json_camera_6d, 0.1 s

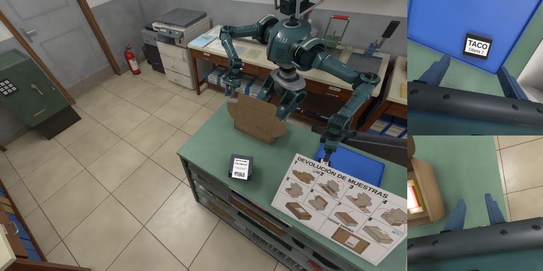R 172 -271 1242, -12 82 56, -79 -43 45, 36. L 621 84 929, 23 68 69, -46 70 -54, 88. Base. Camera 1786, -10 -64 -76
{"right": {"position": [0.172, -0.271, 1.242], "rotation": [-0.606, 0.387, -0.695, -0.786, -0.425, 0.448], "gripper": 0.036}, "left": {"position": [0.621, 0.084, 0.929], "rotation": [0.858, 0.190, -0.477, -0.458, 0.704, -0.543], "gripper": 0.088}, "base": [0.000, 0.000, 0.000]}

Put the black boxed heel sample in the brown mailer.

{"right": {"position": [0.172, -0.270, 1.242], "rotation": [-0.606, 0.387, -0.695, -0.786, -0.425, 0.448], "gripper": 0.036}, "left": {"position": [0.626, 0.093, 0.935], "rotation": [0.858, 0.191, -0.477, -0.458, 0.704, -0.543], "gripper": 0.091}, "base": [0.000, 0.000, 0.000]}
